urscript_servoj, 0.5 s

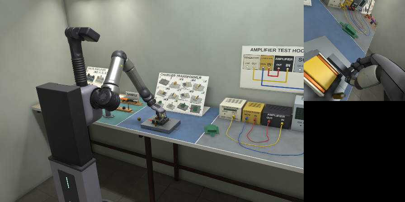R joints 138 -14 -10 119 -49 -27 139, 425 -269 81, 6 0 -100, 0 -100 0, 11, tips 13 28 104, 21 51 105, 5 51 105, -8 36 47. Torso joints 753. Base. Camera -867 -1021 766, 79 50 -35, 51 -86 -6
servoj([2.4091, -0.2440, -0.1814, 2.0795, -0.8588, -0.4657, 2.4204])
rq_move(221)
set_thumb([0.013, 0.028, 0.104])
set_index([0.021, 0.051, 0.105])
set_middle([0.005, 0.051, 0.105])
set_ring([-0.008, 0.036, 0.047])
set_torso([0.753])
set_base([0.000, 0.000, 0.0000])

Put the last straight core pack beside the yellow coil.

servoj([2.3547, -0.2704, -0.1809, 2.0570, -0.8442, -0.4576, 2.4515])
rq_move(255)
set_thumb([0.016, 0.047, 0.097])
set_index([0.019, 0.042, 0.102])
set_middle([0.005, 0.042, 0.101])
set_ring([-0.008, 0.036, 0.046])
